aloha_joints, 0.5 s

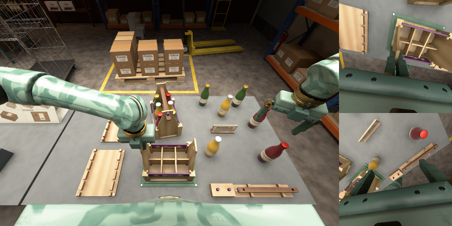R joints 112 78 -116 120 -120 98 -141, 360 -377 309, -1 0 -100, -48 -88 0, 110. L joints 91 31 -110 126 102 -89 123, 313 102 231, 0 0 -100, 0 -100 0, 5. Torso joints 461. Base. Head 0 52. Camera 107 0 692, 62 0 -78, 0 -100 0
[1.583, 0.542, -1.912, 2.198, 1.784, -1.549, 2.147, 0.05, 1.954, 1.362, -2.031, 2.088, -2.092, 1.713, -2.459, 1.00, 0.461, 0.000, 0.000, 0.000, 0.000, 0.900]

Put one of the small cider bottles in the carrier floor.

[1.583, 0.542, -1.912, 2.196, 1.784, -1.549, 2.146, 0.18, 1.954, 1.362, -2.031, 2.088, -2.092, 1.713, -2.459, 1.00, 0.461, 0.000, 0.000, 0.000, 0.000, 0.900]
